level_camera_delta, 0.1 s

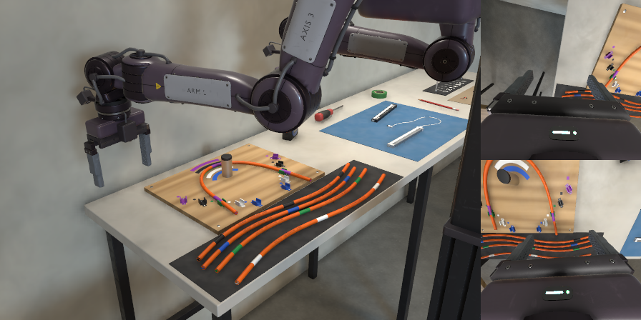R 130 411 1163, 1 100 0, 65 0 76, 110. L -255 427 859, 1 100 0, 65 0 76, 110. Base. Camera 1385, -1 43 90, 100 3 0

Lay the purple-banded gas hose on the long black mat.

R504499500500500500500 L504498500500500500500
